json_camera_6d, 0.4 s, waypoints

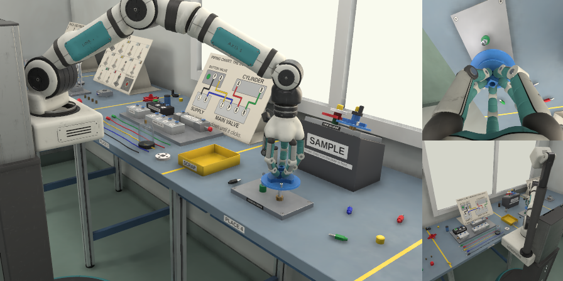R 185 77 1231, -2 95 32, 85 19 -50, 18, tips 0 -16 147, 15 -5 146, 10 14 147, -10 15 147, -17 -5 147. Base. Camera 590, 1 -94 -34
{"arm": {"position": [0.185, 0.077, 1.231], "rotation": [0.531, -0.260, 0.806, 0.847, 0.186, -0.498], "gripper": 0.018, "thumb": [0.000, -0.016, 0.147], "index": [0.015, -0.005, 0.146], "middle": [0.010, 0.014, 0.147], "ring": [-0.010, 0.015, 0.147], "little": [-0.017, -0.005, 0.147]}, "base": [0.000, 0.000, 0.000]}

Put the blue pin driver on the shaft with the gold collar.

{"arm": {"position": [0.185, 0.081, 1.233], "rotation": [0.532, -0.260, 0.806, 0.847, 0.186, -0.498], "gripper": 0.003, "thumb": [-0.001, -0.001, 0.139], "index": [0.001, 0.002, 0.138], "middle": [-0.003, -0.001, 0.136], "ring": [0.001, -0.003, 0.135], "little": [0.002, 0.002, 0.135]}, "base": [0.000, 0.000, 0.000]}
